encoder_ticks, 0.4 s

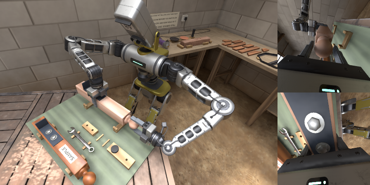R joints 107 27 -102 110 -76 81 -10, 380 -62 128, 0 0 -100, -100 0 0, 64. L joints 84 74 -114 101 7 64 145, 379 190 137, 1 -100 0, 5 0 -100, 64. Torso joints 324. Base. Camera 711 467 726, -60 -45 -66, -62 78 3
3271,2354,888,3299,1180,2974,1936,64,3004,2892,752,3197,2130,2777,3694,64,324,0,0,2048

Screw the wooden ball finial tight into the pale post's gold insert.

3276,2356,893,3300,1185,2977,1935,54,3003,2892,753,3197,2130,2777,3696,24,325,0,0,2048
